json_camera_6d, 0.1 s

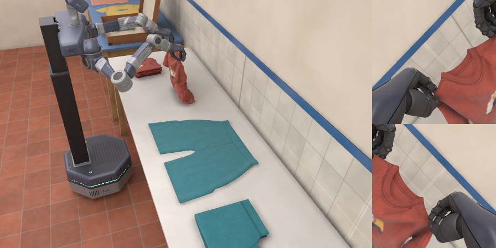R -42 -395 1969, 26 68 69, 78 -56 26, 0, tips 16 44 121, 21 58 124, 4 57 124, -13 55 122, -28 57 109. L -111 -519 2126, 28 71 65, -96 25 14, 0, tips 16 -45 122, 21 -58 125, 4 -55 124, -12 -52 121, -27 -54 109. Base. Camera 1226, 1 -79 -62
{"right": {"position": [-0.042, -0.395, 1.969], "rotation": [-0.566, -0.473, 0.676, 0.783, -0.565, 0.261], "gripper": 0.000, "thumb": [0.016, 0.044, 0.121], "index": [0.021, 0.058, 0.124], "middle": [0.004, 0.057, 0.124], "ring": [-0.013, 0.055, 0.122], "little": [-0.028, 0.057, 0.109]}, "left": {"position": [-0.111, -0.519, 2.126], "rotation": [0.065, 0.658, -0.750, -0.958, 0.252, 0.138], "gripper": 0.000, "thumb": [0.016, -0.045, 0.122], "index": [0.021, -0.058, 0.125], "middle": [0.004, -0.055, 0.124], "ring": [-0.012, -0.052, 0.121], "little": [-0.027, -0.054, 0.109]}, "base": [0.000, 0.000, 0.000]}

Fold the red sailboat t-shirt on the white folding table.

{"right": {"position": [-0.064, -0.373, 1.977], "rotation": [-0.582, -0.474, 0.661, 0.782, -0.549, 0.295], "gripper": 0.000, "thumb": [0.016, 0.052, 0.118], "index": [0.020, 0.053, 0.123], "middle": [0.004, 0.056, 0.123], "ring": [-0.013, 0.055, 0.122], "little": [-0.028, 0.057, 0.109]}, "left": {"position": [-0.131, -0.497, 2.135], "rotation": [0.055, 0.651, -0.757, -0.967, 0.223, 0.122], "gripper": 0.000, "thumb": [0.016, -0.054, 0.118], "index": [0.020, -0.049, 0.122], "middle": [0.004, -0.053, 0.123], "ring": [-0.013, -0.053, 0.121], "little": [-0.027, -0.054, 0.109]}, "base": [0.000, 0.000, 0.000]}
